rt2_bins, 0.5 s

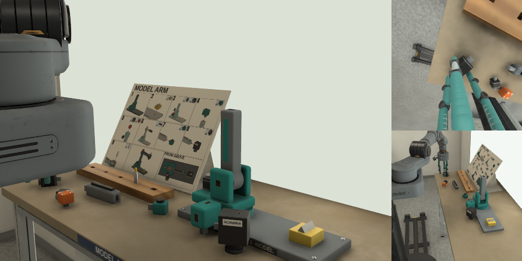R 360 576 29, 0 0 -100, 89 -45 0, 54. Base. Camera -136 -545 373, 69 70 -19, 71 -71 -1

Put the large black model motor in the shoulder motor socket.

0 128 128 126 128 128 128 181 128 128 128
